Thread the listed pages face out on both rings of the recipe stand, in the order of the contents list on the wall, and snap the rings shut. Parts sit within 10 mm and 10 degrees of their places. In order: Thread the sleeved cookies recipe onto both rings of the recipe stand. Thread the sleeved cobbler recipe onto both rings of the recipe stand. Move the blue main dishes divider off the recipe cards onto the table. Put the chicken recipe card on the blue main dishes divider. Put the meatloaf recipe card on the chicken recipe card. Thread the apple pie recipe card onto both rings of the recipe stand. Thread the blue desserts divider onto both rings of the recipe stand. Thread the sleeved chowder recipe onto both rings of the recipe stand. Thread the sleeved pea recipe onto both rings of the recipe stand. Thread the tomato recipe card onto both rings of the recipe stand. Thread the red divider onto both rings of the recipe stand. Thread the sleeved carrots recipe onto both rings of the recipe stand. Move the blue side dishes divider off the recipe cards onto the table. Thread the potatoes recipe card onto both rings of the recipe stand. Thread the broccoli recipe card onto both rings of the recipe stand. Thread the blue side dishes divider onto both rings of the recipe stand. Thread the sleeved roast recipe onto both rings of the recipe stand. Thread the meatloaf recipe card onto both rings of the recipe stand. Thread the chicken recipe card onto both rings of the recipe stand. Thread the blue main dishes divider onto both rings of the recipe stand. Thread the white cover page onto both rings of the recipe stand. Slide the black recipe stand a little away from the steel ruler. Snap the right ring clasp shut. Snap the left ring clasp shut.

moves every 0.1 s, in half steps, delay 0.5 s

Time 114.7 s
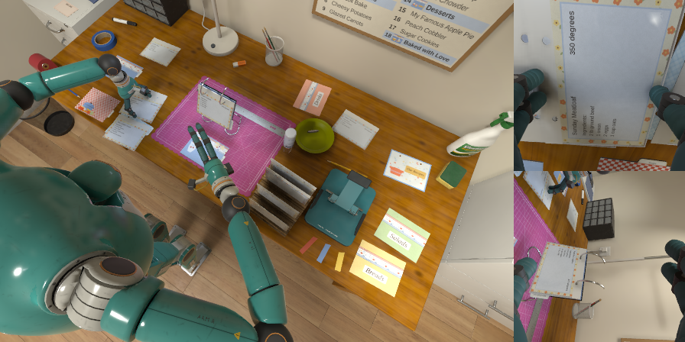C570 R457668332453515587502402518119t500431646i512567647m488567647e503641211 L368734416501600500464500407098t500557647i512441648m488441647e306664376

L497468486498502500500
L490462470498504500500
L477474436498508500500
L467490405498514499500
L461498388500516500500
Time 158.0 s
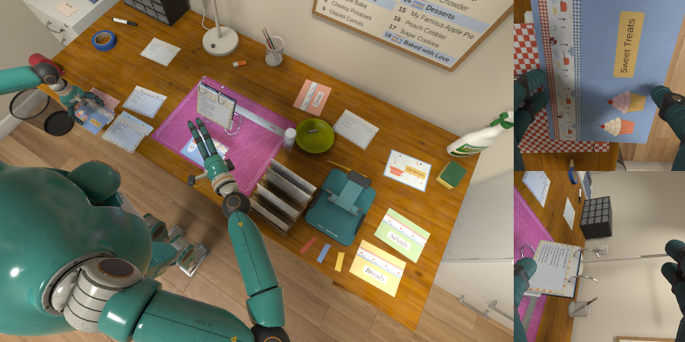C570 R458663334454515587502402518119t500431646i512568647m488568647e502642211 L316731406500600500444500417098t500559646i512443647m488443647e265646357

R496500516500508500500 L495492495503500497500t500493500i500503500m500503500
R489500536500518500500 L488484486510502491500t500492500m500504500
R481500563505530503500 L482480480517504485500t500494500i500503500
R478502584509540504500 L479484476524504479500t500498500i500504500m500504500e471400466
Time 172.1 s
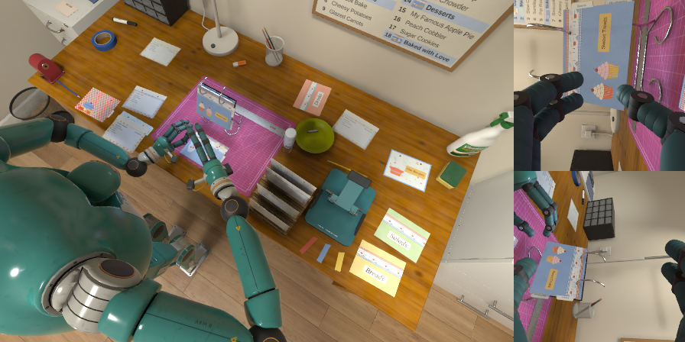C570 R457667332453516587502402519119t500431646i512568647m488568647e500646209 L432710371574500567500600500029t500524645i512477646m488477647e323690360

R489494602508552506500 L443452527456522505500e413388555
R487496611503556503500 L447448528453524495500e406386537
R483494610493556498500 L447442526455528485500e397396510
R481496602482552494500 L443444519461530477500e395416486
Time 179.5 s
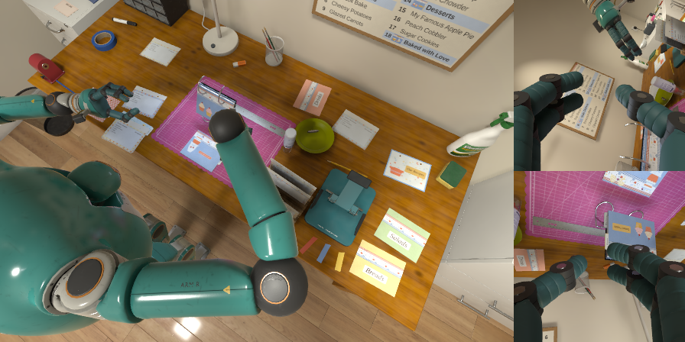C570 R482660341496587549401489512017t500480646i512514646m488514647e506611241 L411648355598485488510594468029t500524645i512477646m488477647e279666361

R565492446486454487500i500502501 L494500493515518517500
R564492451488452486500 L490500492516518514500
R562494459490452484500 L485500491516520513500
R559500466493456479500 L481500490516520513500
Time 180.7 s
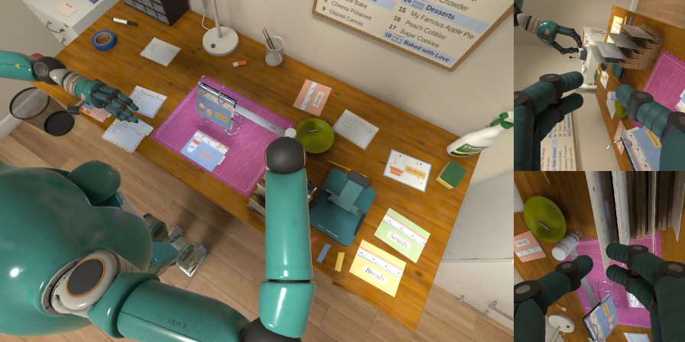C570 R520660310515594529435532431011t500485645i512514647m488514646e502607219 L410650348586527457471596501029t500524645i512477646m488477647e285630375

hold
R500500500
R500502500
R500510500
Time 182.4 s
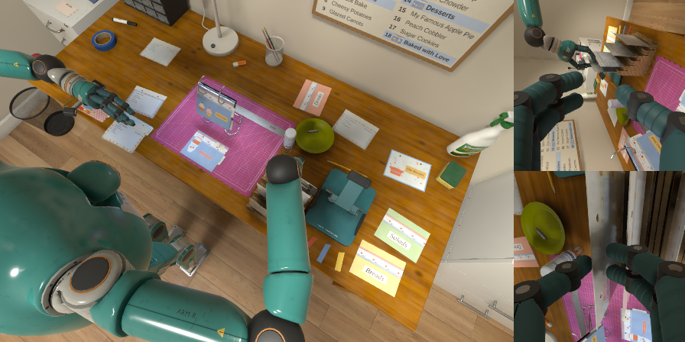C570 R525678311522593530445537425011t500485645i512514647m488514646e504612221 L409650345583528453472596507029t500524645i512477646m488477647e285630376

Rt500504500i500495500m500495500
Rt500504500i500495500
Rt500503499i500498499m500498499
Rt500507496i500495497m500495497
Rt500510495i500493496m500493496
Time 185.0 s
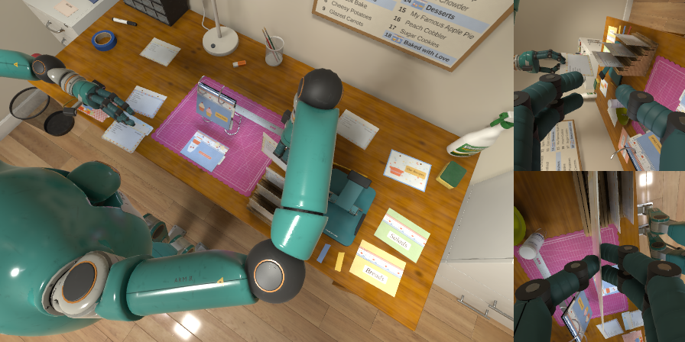C570 R515646316483598498431486429000t500493645i512507647m488506647e504606248 L409650345583528453472596507029t500524645i512477646m488477647e285630376

R430518518484524552500
R434516507484520552500
R437516498484518552500
R438516491483516554500
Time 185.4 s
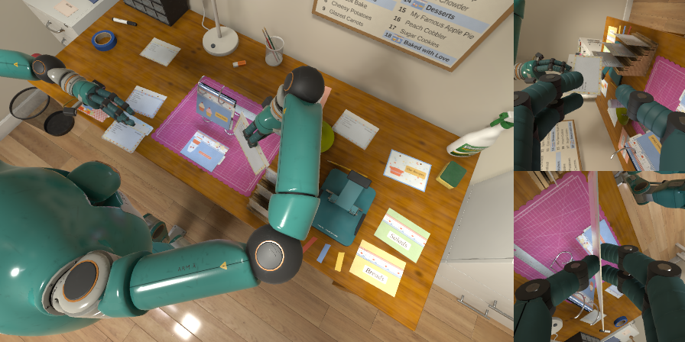C570 R495650328456590505419463453000t500493645i512507647m488506647e505610254 L409650345583528453472596507029t500524645i512477646m488477647e285630376

R436518485483514556500
R433518482487514555500
R430518483487516555500
R429518487487518553500
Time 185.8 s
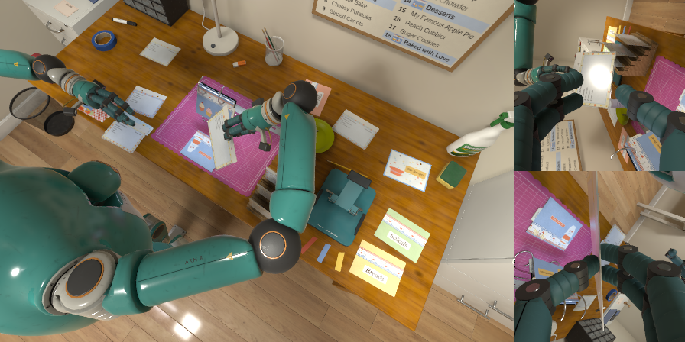C570 R479653333428569508432431473000t500493645i512506647m488506646e506618256 L409650345583528453472596507029t500524645i512477646m488477647e285630376

R432518493487518547500
R448512497491516535500
R463508501493512522500
R482504501497506511500
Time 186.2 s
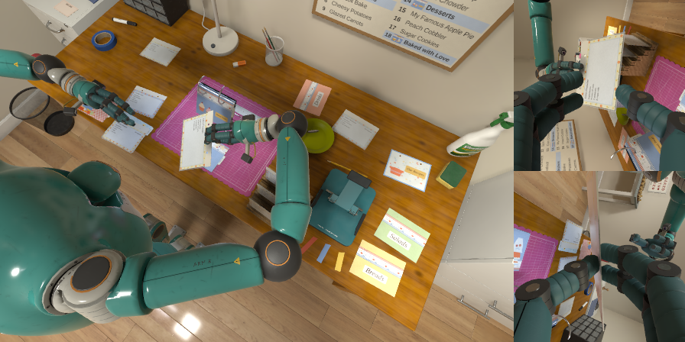C570 R465656331407536511463408488000t500493645i512506647m488506646e507629252 L409650345583528453472596507029t500524645i512477646m488477647e285630376

hold
R500502500
hold
L500502500
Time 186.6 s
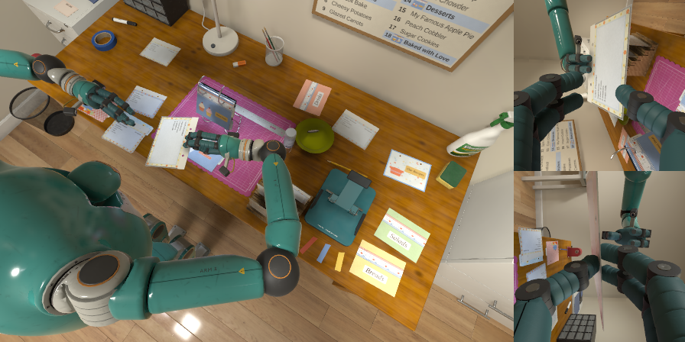C570 R451659330402504521495400499000t500493645i512506647m488506646e507639245 L409650345583528453472596507029t500524645i512477646m488477647e285630376

L502510500498500492500
L506522499496500483500
L512540497492500469500
L518552497489500457500
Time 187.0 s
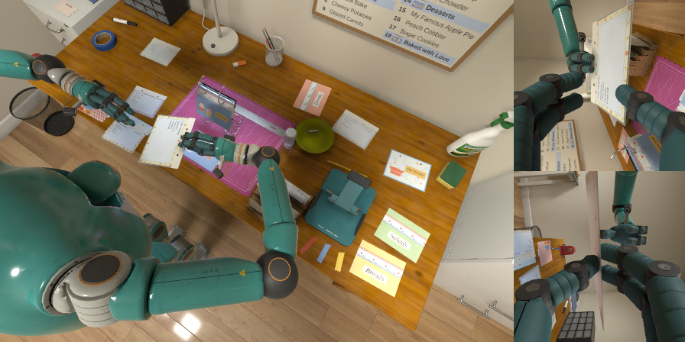C570 R449659330403500524500400500000t500493645i512506647m488506646e507641244 L409650345583528453472596507029t500524645i512477646m488477647e285630376

L524554496486498454500
L531548492489496457500
L537530484493496473500
L540510479497498488500
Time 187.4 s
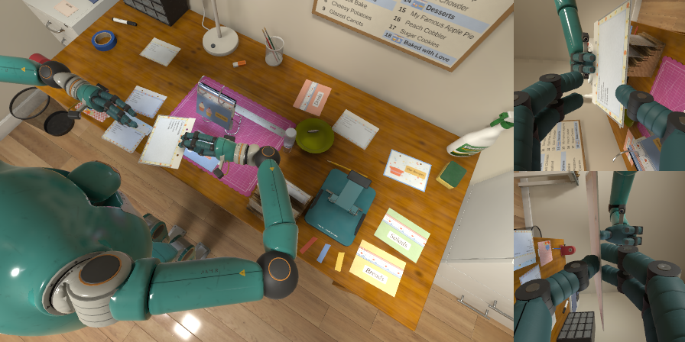C570 R449659330403500524500400500000t500493645i512506647m488506646e507641244 L410653345585520452480598505029t500524645i512477646m488477647e285636375

L536498480499500496500
L529498486
L514498492
L505498497
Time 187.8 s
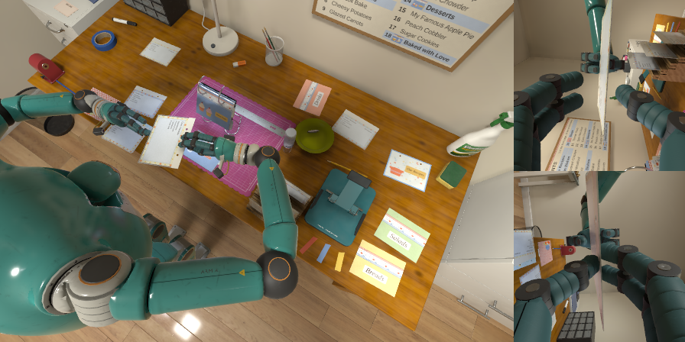C570 R449659330403500524500400500000t500493645i512506647m488506646e507641244 L415663344588488453511599496029t500524645i512477646m488477647e289671365

hold
hold
Lt500496500i500503500m500505499
Lt500495500i500504500m500506499
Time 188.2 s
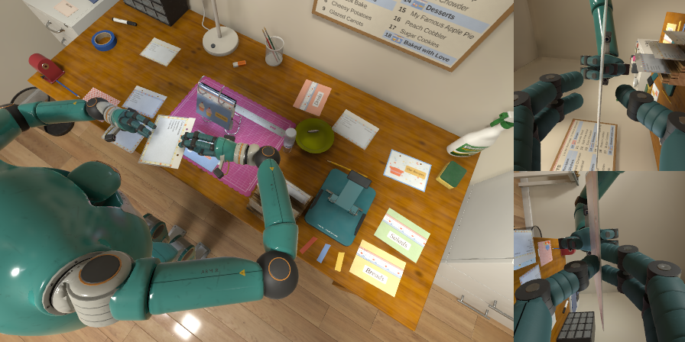C570 R449659330403500524500400500000t500493645i512506647m488506646e507641244 L422663340587485453514599495029t500524645i512477646m488477647e297678364

Lt500495500m500506500
Lt500495500i500504500m500505500
Lt500495500i500504500m500504500
Lt500495500i500504500m500505500
Lt500495500i500504500m500505500
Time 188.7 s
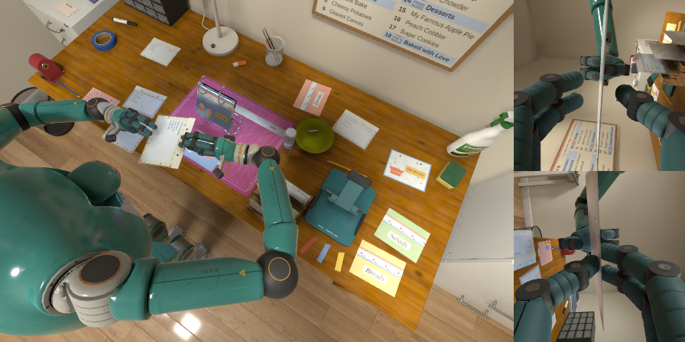C570 R449659330403500524500400500000t500493645i512506647m488506646e507641244 L423663340587485453514599495028t500523645i512478646m488478647e297678364

Lt500495500i500504500m500505500
Lt500495500i500504500m500505500
Lt500495500i500504500m500505500
Lt500495500i500504500m500505500
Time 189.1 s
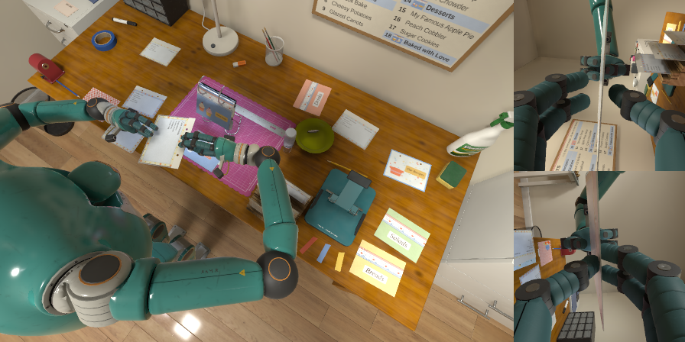C570 R449659330403500524500400500000t500493645i512506647m488506646e507641244 L423663340587486453514599495016t500516645i512483646m488485646e297678365

Lt500496500i500504500m500504500
Lt500501500i500504501m500501500
Li500504500m500500499
Lt500498499i500501500m500503499
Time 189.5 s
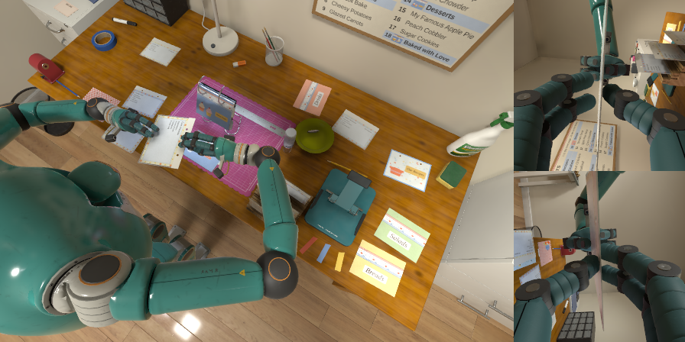C570 R449659330403500524500400500000t500493645i512506647m488506646e507641244 L423663340587486453514599495005t500510645i512487646m488490647e297678365

Lt500491497i500503498m500506498
Lt500485493i500507496m500511495
Lt500483491i500511494m500514493
hold
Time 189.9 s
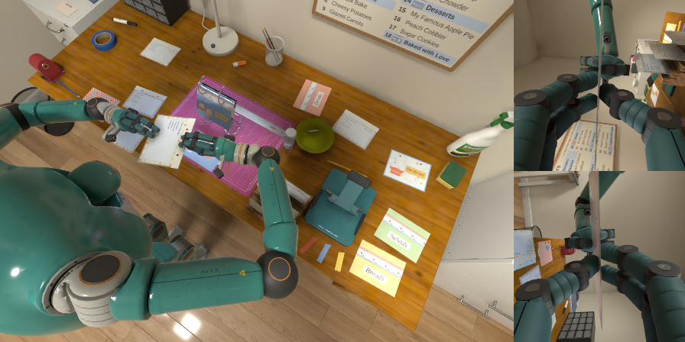C570 R449659330403500524500400500000t500493645i512506647m488506646e507641244 L423663340587486453514599495000t500508646i512491647m488492648e297678365

Lt500485492
hold
hold
Rt500504498i500496498m500496498
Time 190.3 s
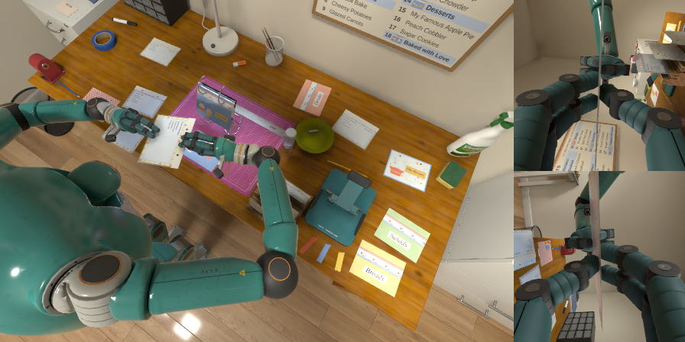C570 R449659330403500524500400500000t500493645i512506647m488506646e507641244 L423663340587486453514599495000t500507645i512493646m488493647e297678365

Rt500501500i500499500m500499500
Rt500499500i500502500m500502500
Rt500497500i500503500m500503500
Rt500496500i500504500m500504500
Rt500491500i500508500m500508500
Rt500484500i500515500m500516500
Rt500478500i500522500m500522500
Rt500474500i500526500m500526500
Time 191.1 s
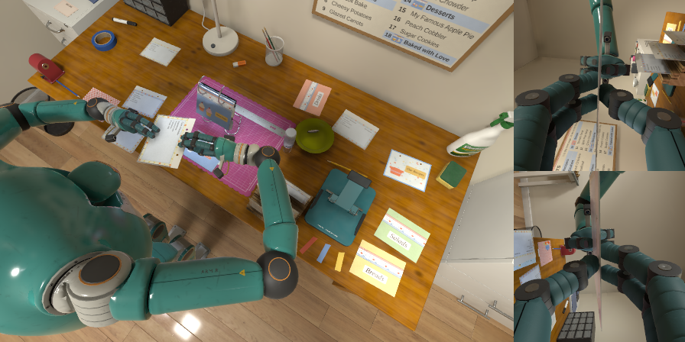C570 R449659330403500524500400500000t500492645i512508647m488507647e507641244 L423663340587485453514599495000t500506645i512493646m488494647e297678365

Rt500473500i500527500m500528500
Rt500473500i500528500m500528500
Rt500473500i500527500m500528500
Rt500483500i500520499m500520499
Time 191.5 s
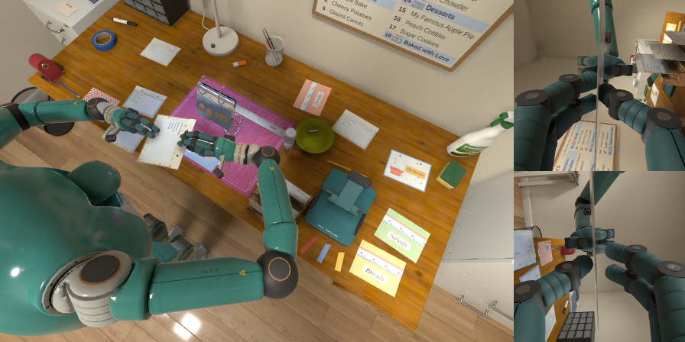C570 R449659330403500524500400500016t500482645i512516647m488515647e507641244 L423663340587485453514599495000t500506645i512493646m488494647e297678365

Rt500489500
Rt500494499i500505499
hold
Rt500499500m500501500
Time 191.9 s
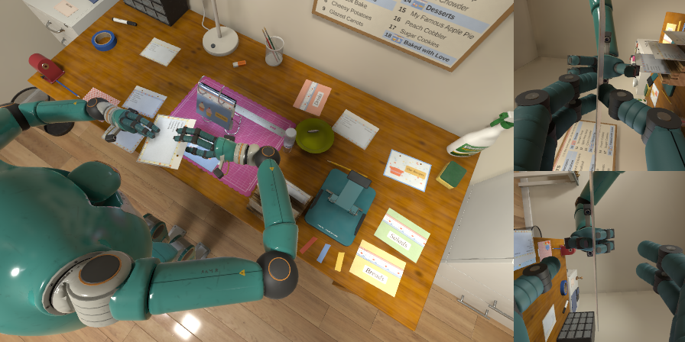C570 R449659330403500524500400500080t500450646i512548648m488548647e507641244 L423663340587486453514599495000t500506645i512493646m488494647e297678365

Rt500501500 Lm500515493
hold
hold
R502500500 L494502501
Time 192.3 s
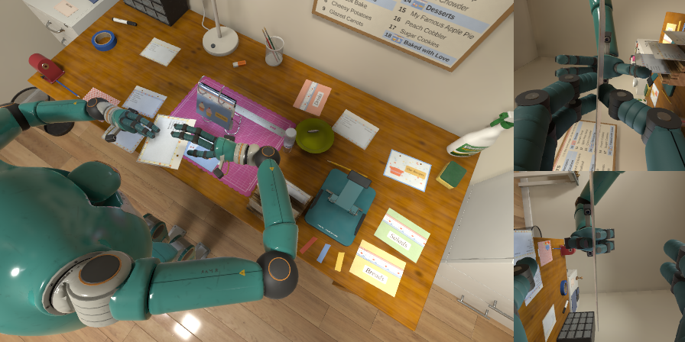C570 R449659330403500524500400500118t500431646i512567647m488567647e507641244 L423663340587486453514599495000t500506645i512493646m488494647e297678365

R504500499 L483502504
R510500498 L475500517499494504500
R515500496 L477496533495486512500
R520500497 L489492546489476513500
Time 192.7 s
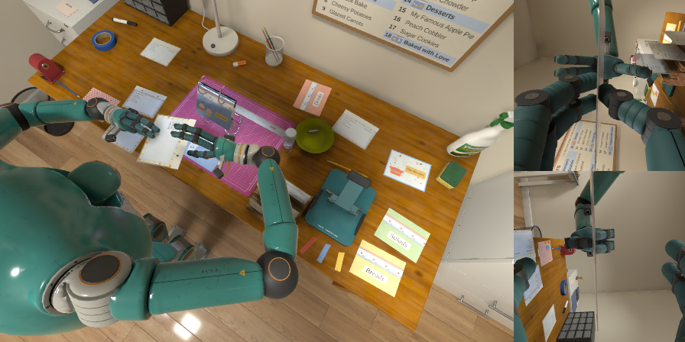C570 R449659330403500524500400500120t500431646i512568647m488568647e507641244 L423663340587486453514599495000t500506645i512493646m488494646e297678365

R522500496 L509488551486464510500
R524502496500504500500e501488489 L523486548485458506500
R527504493498510499500 L526484543486456503500
R524504496496516499500 L525484539486456502500
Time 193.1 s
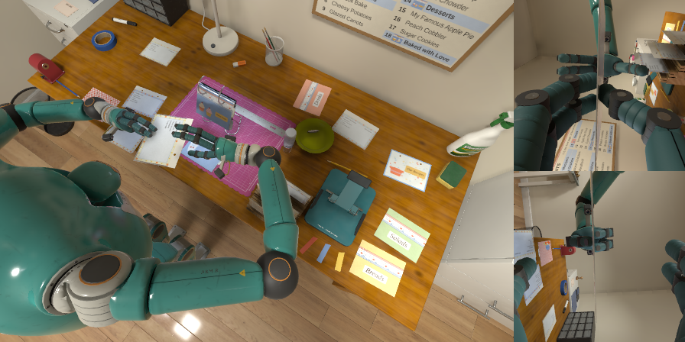C570 R450659330403500524500400500119t500431646i512568647m488568647e507641244 L420663341588487455513599495000t500506645i512493646m488494646e294676364

R516506498496520499500 L522486538484454502500e529488524
R509506502495522497500 L525486539485454504500e543484530
R501508506495522497500 L527486541484456508500e557478537
R499506511497522497500 L527484542481460515500i500510496e567470543
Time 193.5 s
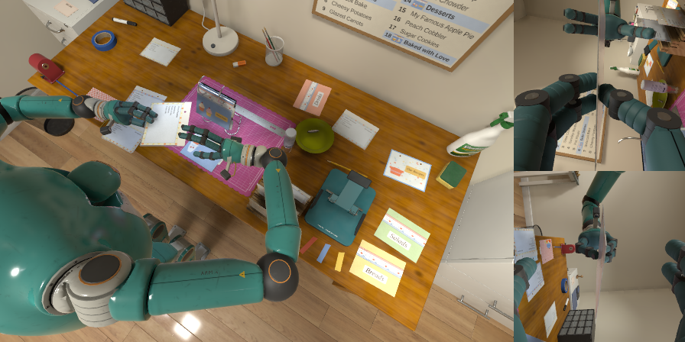C570 R454660329403500525500400500119t500431646i512568647m488568647e507640243 L421661352597490478507599488000t500506645i512493646m488494646e289670366

R495508512497522495500 L530486544479464522500e576460547
R493506512497524495500 L530484544478470528500e578442548
R490506511497524497500 L528482546480476534500e571424544
R490508511495524497500 L525482549478482537500e559408538
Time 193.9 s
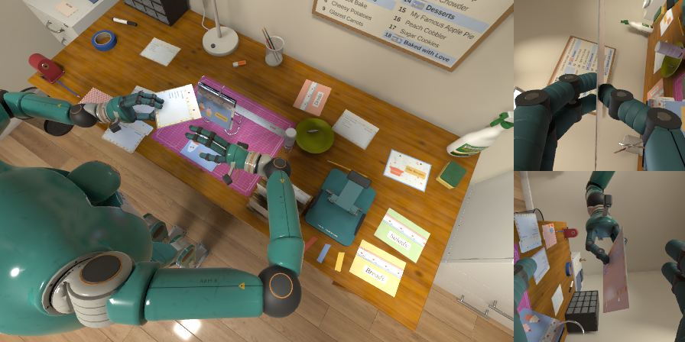C570 R458661329408502538499400504119t500431646i512568647m488568647e507637236 L426657361599492511511597480000t500506645i512493646m488494646e295667371

R492506510497522497500 L526480551475490539500e547400531
R493506506496522499500 L522484554473498540500e533400523
R495506503496524499500 L521480557471504539500
R496508499496524499500 L519480559470508537500
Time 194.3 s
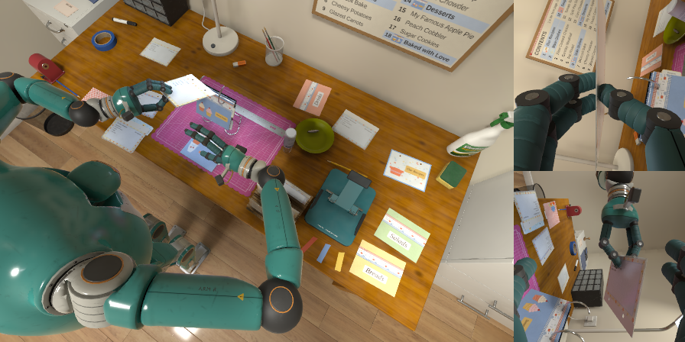C570 R458662332415506553496400506119t500431646i512568647m488568647e507635230 L432654371593509537503595468000t500506645i512492646m488494646e311658380

R499506496496522501500 L518476563470510535500
R500506494494522501500 L523478566470508535500
R502506493494522501500 L532482566470502535500
R502506493496520501500 L540496552474492536500
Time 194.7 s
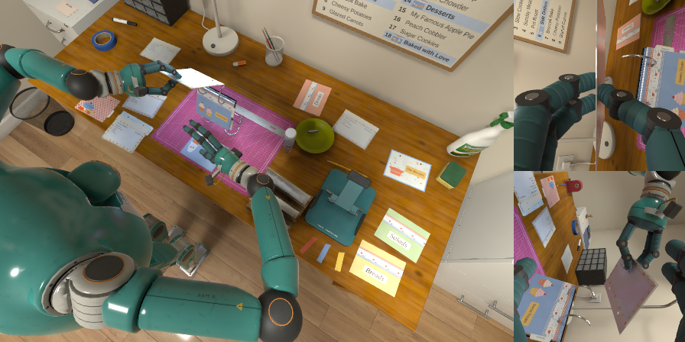C570 R456664334425509566496401510119t500431646i512568647m488568647e506634225 L438651382582540540481586452000t500506645i512492646m488494646e321638387

R502506493496518501500 L548512533482484534500
R501504496496514501500 L549524512489480528500
R500504498498510499500 L541530498492482518500
R498502500498508499500 L530528490495488514500
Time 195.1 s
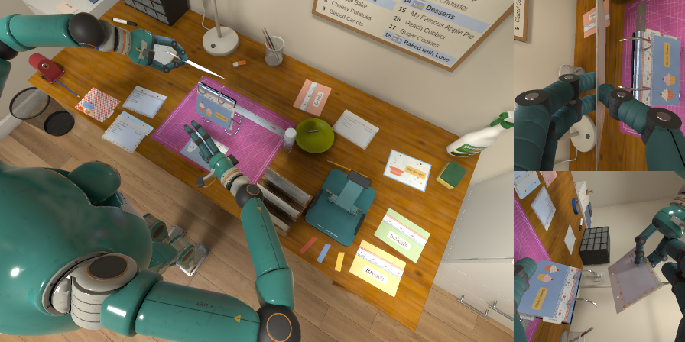C570 R456666334438512577499401514119t500431646i512568647m488568647e505634219 L442647395570568523457565437000t500506645i512492646m488494646e328622388

R498502500498508500500 L522522490498492509500
L515514494499494504500
hold
hold
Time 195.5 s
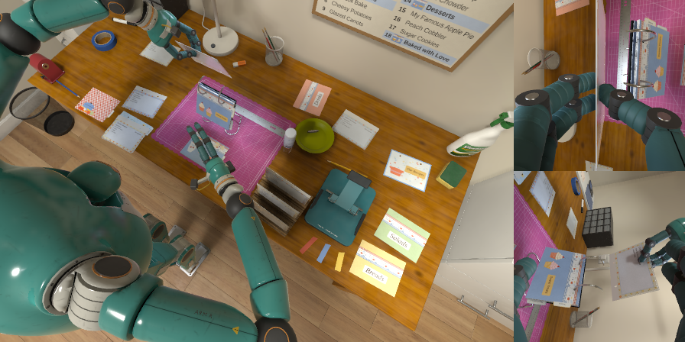C570 R457667332449514585502402518119t500431646i512568647m488568647e503635214 L451649403550585517450544425000t500506645i512492646m488494646e350617385

hold
L500500500
L500500498500502500500
L498502492500504500500
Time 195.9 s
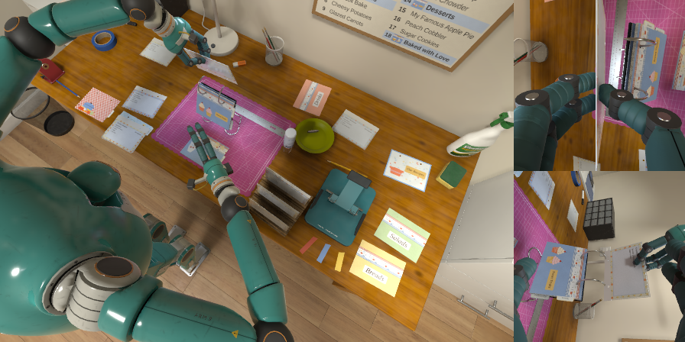C570 R457668332453515587502402519119t500431646i512568647m488568647e503637212 L456654401542589518453538420000t500506645i512492646m488494646e359617382

L495504489500508500500
L491506488502510500500
L490508486502510500500
L495502481500504502500
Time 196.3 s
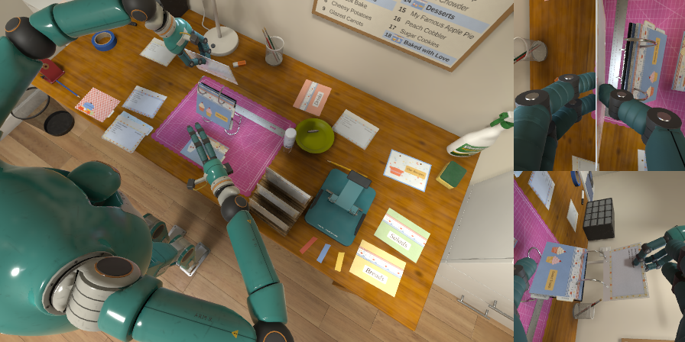C570 R457667332453515587502402519119t500431646i512568647m488568647e503637212 L456654401542589518453538420000t500506645i512492646m488494646e359617381

L500494477497500505500
L496494476499500502500
L488500478e485494504
L489504488500500498500t500486493m500516492e485496504
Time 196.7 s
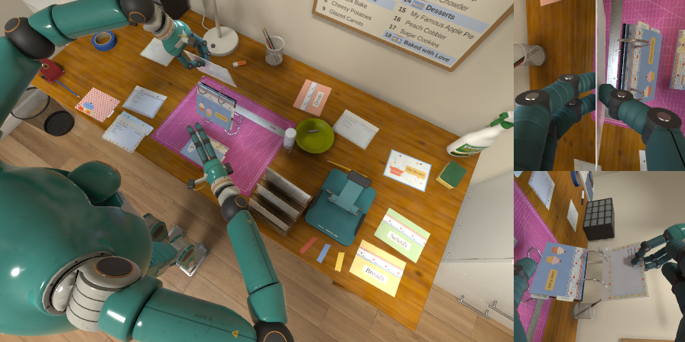C570 R457668332453515587502402519119t500431646i512568647m488568647e503637212 L455655399543589516449538423000t500506645i512492646m488494646e357618382

hold
hold
hold
L489502488503500497500
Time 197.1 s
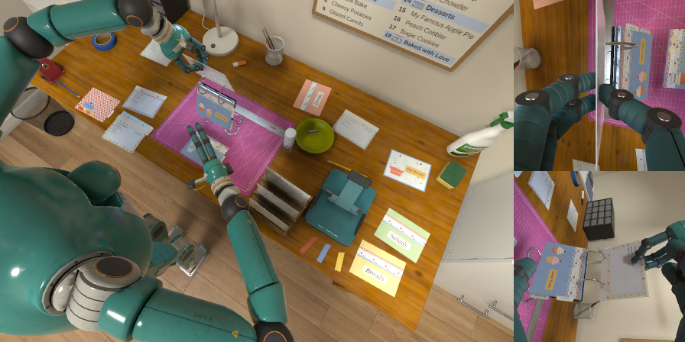C570 R457667332453515587502402519119t500431646i512568647m488568647e503637212 L454654394542590515447537424000t500506645i512492646m488494646e357617382

L478508477509502494500
L474514470516502490500
L475522465522502488500
L476530463525500485500
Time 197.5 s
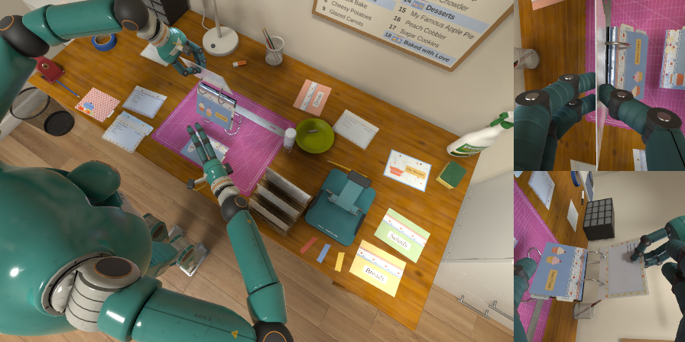C570 R457668332453515587502402519119t500431646i512568647m488568647e503637212 L453655393542589515447538424000t500506645i512492646m488495646e355617383

L478534464525500483500
L488522476516500490500
L496508493505500497500
hold
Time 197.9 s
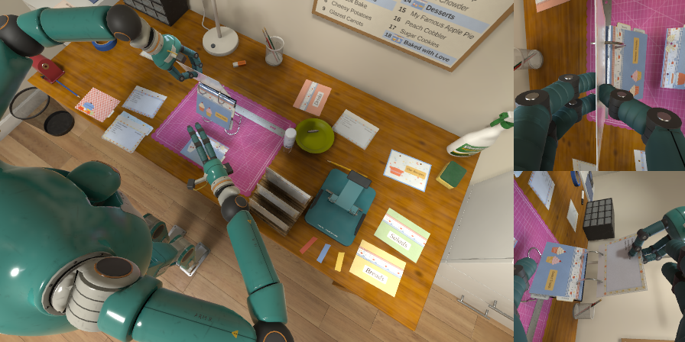C570 R457667332453515587502402519119t500431646i512568647m488568647e503637212 L449656389546586520449545427000t500506645i512492646m488495646e349618385

hold
L494510493509500496500t500489495i500508496m500512494
L490522484518500489500t500496498i500503499m500504498
L486536477525500483500t500501500i500499500m500499500
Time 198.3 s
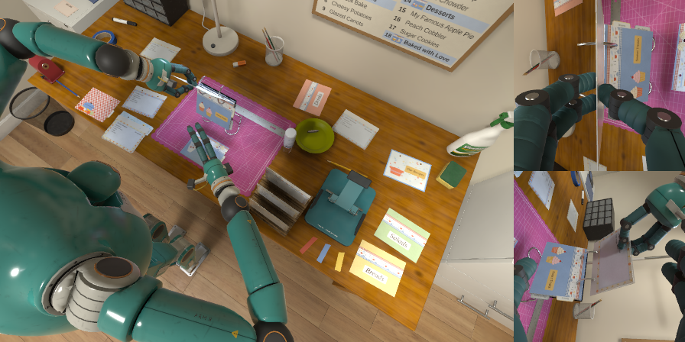C570 R457668332453515587502402519119t500431646i512568647m488568647e503637212 L445662382555577534454561436000t500506645i512492646m488495646e343622386

L485540475530500480500t500502500i500498500m500498500
L485542475532500479500t500503500i500497500m500497500e496550499
L488544478534500479500t500504500i500496500m500496500e501556496
L489546482533500477500t500512500i500488500m500488500e504566493
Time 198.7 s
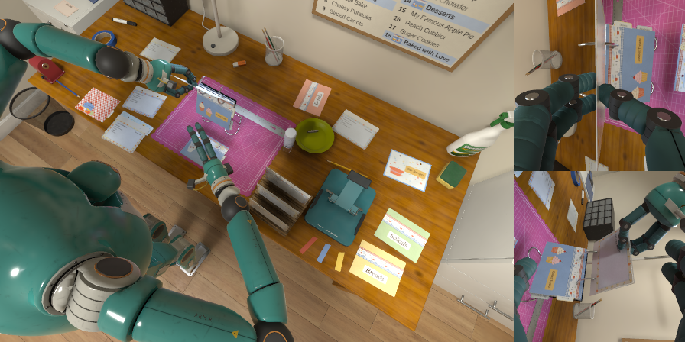C570 R457667332453515587502402519119t500431646i512568647m488568647e503637212 L445662382556575536455564437000t500506645i512492646m488495646e342622387

L492550486533500477500t500514500i500488500m500486500e505576488
L498556492533498477500e506580484
L501558498533498477500
L505568505530500480500
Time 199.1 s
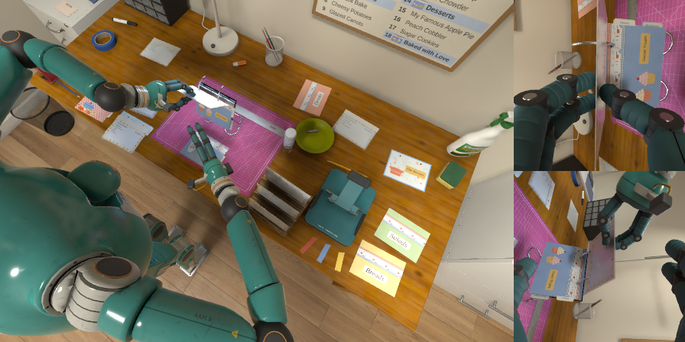C570 R457668332453515587502402519119t500431646i512568647m488568647e503637212 L442670377565558549465581452001t500509646i512490646m488492647e340632387

L509572510528500480500e504570474
L510570514523500484500e508558475
L510570516517502487500e508552475
L510568516512502489500e508546475
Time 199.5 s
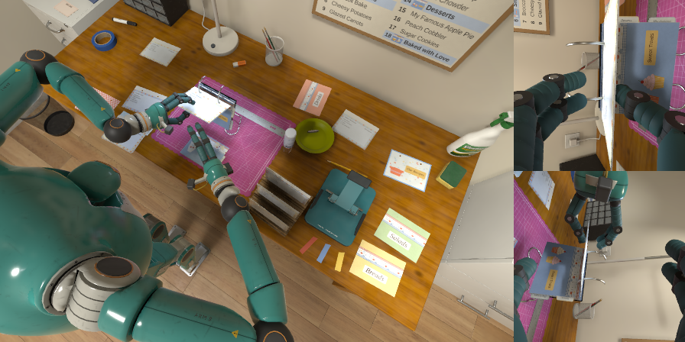C570 R457667332453515587502402519119t500431646i512568647m488568647e503637212 L441681375572533561480594474026t500522646i512479647m488479647e341647385

L507562513508500492500e510540475
L496552501505500495500e503532479
L481542490
L460520471
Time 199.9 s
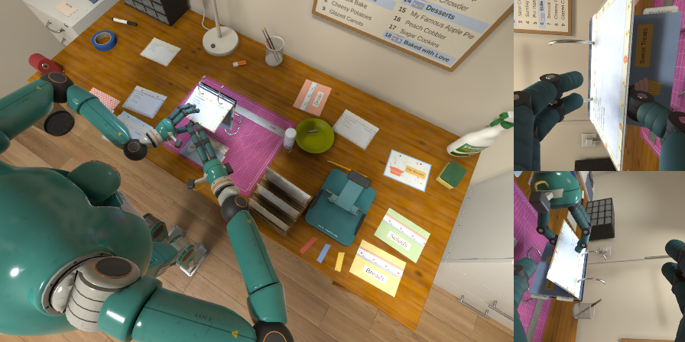C570 R457667332453515587502402519119t500431646i512568647m488568647e503637212 L442695376575509566494600493030t500524646i512477647m488477647e342662379

L445500456e469510500
L450492459e474504503
L466494472
L484498486
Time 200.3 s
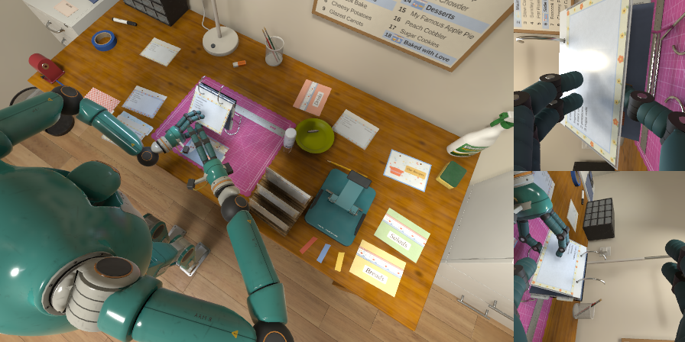C570 R457667332453515587502402519119t500431646i512568647m488568647e503637212 L443708378576500565500600500030t500524646i512477647m488477647e344671374

hold
hold
hold
R494498516500508498500 L489492505494504508500
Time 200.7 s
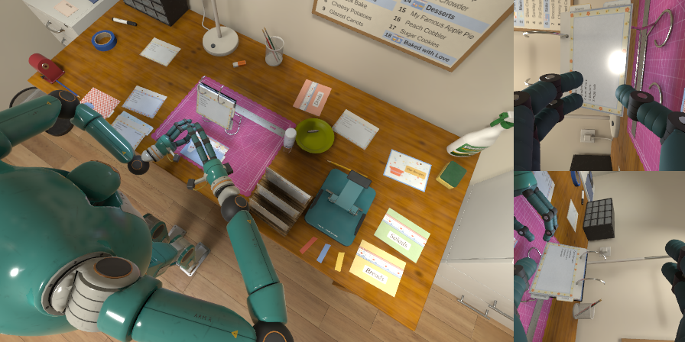C570 R457667332453515587502402519119t500431646i512568647m488568647e503637212 L434710371576500565500600500030t500524646i512477647m488477647e338674373

R489498538495516497500 L476482510487508516500
R483496569489524497500 L468470519474514521500
R481494594483532496500 L468464521462518522500e440396548
R477492609478538495500e506556637 L473462523455518518500e439386543
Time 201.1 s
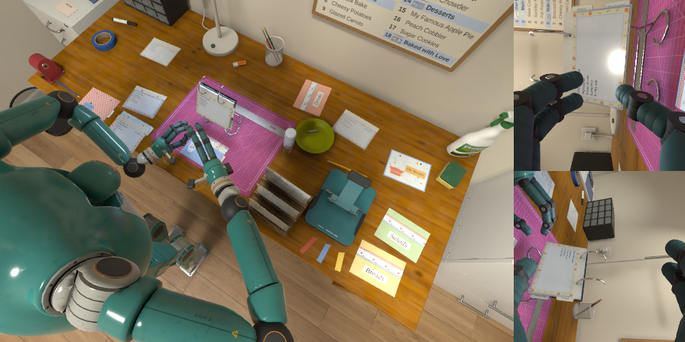C570 R457667332453515587502402519119t500431646i512568647m488568647e503637212 L432710369576500565500600500030t500524646i512477647m488477647e337674373

R474490616476542494500e492550669 L479464522450518513500e438390531
R474492614480548493500e467556684 L481466521448520505500e430400516
R470492607489554490500e439560687 L481458523448522497500
R467494597499558488500e413558677 L476454519449524488500
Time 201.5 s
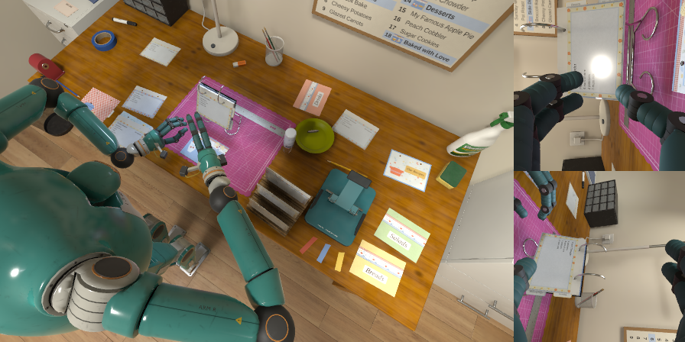C570 R455667343465521591503403524119t500431646i512568647m488568647e504644219 L427706372579518558488598487030t500524646i512477647m488477647e330666379

R469496589507558486500e398546656 L472450513455526478500
R475496571509548487500e407526619 L469454506471522476500
R482498552506534490500 L469466500489518480500
R490500542503524495500 L476470494497514482500
